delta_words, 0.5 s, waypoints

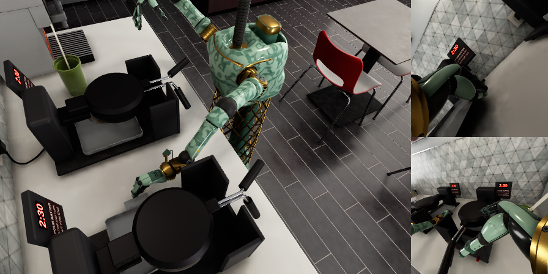R -156 532 886, 42 61 -67, -86 4 -51, 81, tips 13 -10 103, 18 89 104, 3 90 105. L -179 823 362, -53 76 -37, 63 65 43, 0, tips 12 -34 104, 18 -41 105, 4 -41 105. Camera 856, 5 81 59, 100 -6 0

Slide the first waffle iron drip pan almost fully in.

R near 1 L left 1 up 11 away 7 cw 1 open 23t500520503i502479504m499481504
